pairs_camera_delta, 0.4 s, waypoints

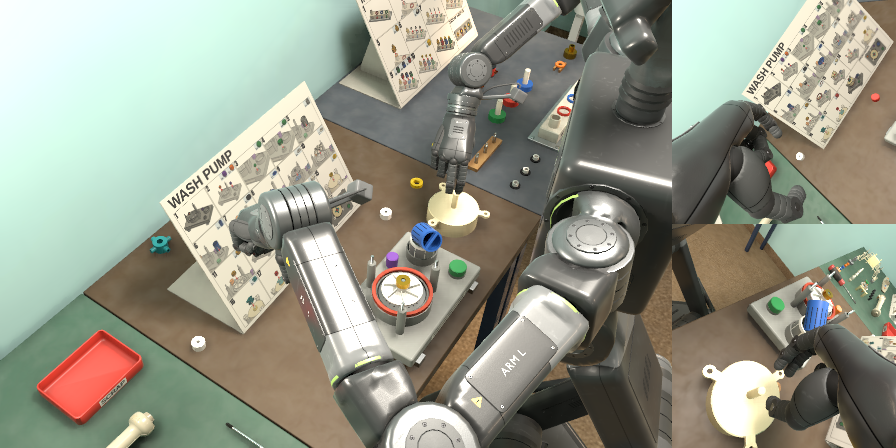R 245 -89 1456, -1 69 72, -27 69 -67, 30, tips 15 24 124, 24 70 125, 6 70 125, -10 40 66, -21 39 60. L -88 52 1033, -1 69 73, 49 64 -59, 41, tips 15 -8 117, 15 -85 118, 6 -43 74, -10 -40 66, -21 -39 59. Base. Camera 1927, 1 -69 -72

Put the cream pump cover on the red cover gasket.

R: position x=+6 y=+4 z=+9 rotation rx=+0.0 ry=-1.7 rz=-1.6 grip=-1 thumb thumb_x=+0 thumb_y=+0 thumb_z=+0 index index_x=+0 index_y=-1 index_z=+0 middle middle_x=+0 middle_y=+0 middle_z=+0 ring ring_x=+0 ring_y=+0 ring_z=+0 little little_x=+0 little_y=-1 little_z=+0 | L: position x=+0 y=+0 z=+0 grip=+1 thumb thumb_x=+0 thumb_y=+0 thumb_z=+0 index index_x=+0 index_y=-1 index_z=+0 middle middle_x=+0 middle_y=-1 middle_z=-1 little little_x=+0 little_y=+0 little_z=+0 | base forward=+0 left=+0 turn_left=+0.0
